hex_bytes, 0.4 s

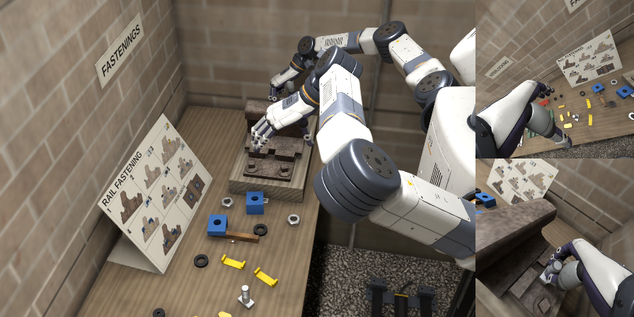R 101 1057 1475, 1 97 -24, -100 0 -2, 14, tips 15 31 125, 24 60 126, 6 61 125, -10 43 56, -22 42 51. L 63 720 862, 0 100 0, 100 0 -6, 96, tips 15 12 123, 21 -106 124, 4 -106 125, -13 -107 122, -28 -104 102. Base. Camera 1223, -4 66 75, 100 6 0

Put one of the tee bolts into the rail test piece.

7A68158E67AB7C4940FEB800800800800800800800800800800800800800800800800800800800800800000800800800800800800800800800800800800800800800800800800
